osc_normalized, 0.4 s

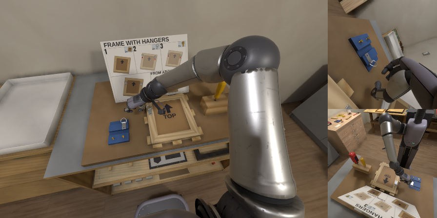R 513 35 88, 24 11 -96, -2 99 11, 13, tips 14 22 90, 14 57 91, 6 37 62, -8 34 55. Base. Head -12 52. Camera 124 -18 578, 60 -13 -79, -21 -98 0

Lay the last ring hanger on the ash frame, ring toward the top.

[-0.094, 0.270, -0.098, -0.140, 0.320, -0.043, 0.69, 0.000, 0.000, 0.000, 0.000, 0.000, 0.000, 0.000, 0.000, 0.000, 0.000, 0.000, 0.000, 0.000, 0.000, 0.000, 0.000, 0.000]
